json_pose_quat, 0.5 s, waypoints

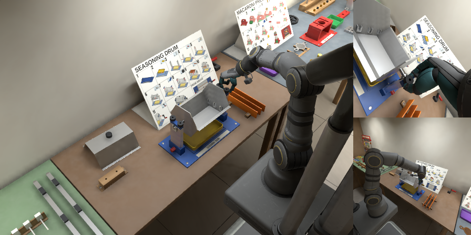R 449 -135 189, -1 2 -100, 94 33 -1, 9, tips 11 23 104, 13 53 105, 5 37 58. Base. Camera -169 741 1116, 50 -48 -72, -70 -72 -1
{"arm": {"position": [0.449, -0.135, 0.189], "rotation": [0.010, -0.578, -0.816, -0.003], "gripper": 0.009, "thumb": [0.011, 0.023, 0.104], "index": [0.013, 0.053, 0.105], "middle": [0.005, 0.037, 0.058]}, "base": [0.000, 0.000, 0.000]}

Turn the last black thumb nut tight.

{"arm": {"position": [0.448, -0.134, 0.189], "rotation": [0.010, -0.872, -0.489, -0.004], "gripper": 0.000, "thumb": [0.015, 0.036, 0.100], "index": [0.015, 0.040, 0.101], "middle": [0.006, 0.037, 0.054]}, "base": [0.000, 0.001, 0.000]}
